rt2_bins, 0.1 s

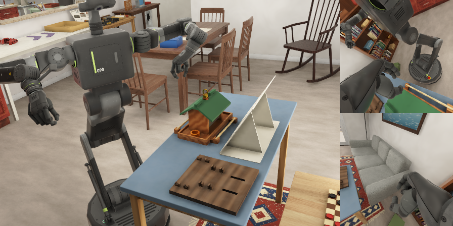R 427 -348 341, 22 35 -91, 92 -38 8, 11, tips 18 29 107, 18 65 108, 7 44 74, -10 40 66, -21 39 60. L 195 341 294, 1 0 -100, 23 97 0, 28, tips 15 -25 124, 24 -68 125, 6 -68 125, -10 -41 66, -22 -40 59. Base. Camera 1542 -494 860, -78 44 -44, 52 85 -8

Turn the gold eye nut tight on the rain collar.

0 128 128 128 128 128 128 225 128 128 128 128 128 128 128 128 128 128 128 128 128 128 128 127 128 129 128 128 128 181 128 128 128 128 128 128 128 128 128 128 128 128 128 128 128 128 128 128
